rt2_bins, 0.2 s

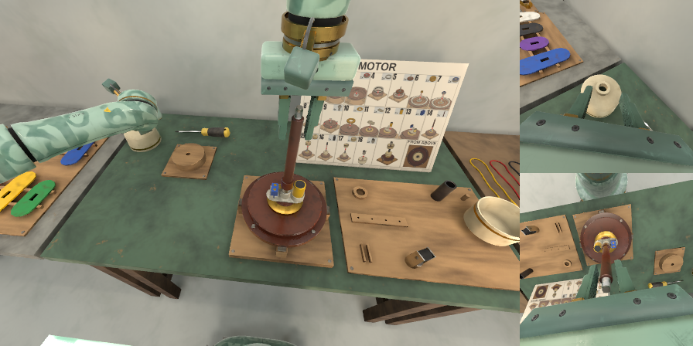R 436 -23 280, 0 0 -100, -6 100 0, 30. L 664 435 98, 58 56 -59, 70 -72 0, 49. Base. Head 6 50. Camera 162 7 496, 64 6 -77, 10 -100 0

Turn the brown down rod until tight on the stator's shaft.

0 128 128 129 127 128 210 254 128 128 128 128 128 128 140 128 128 128 128 128
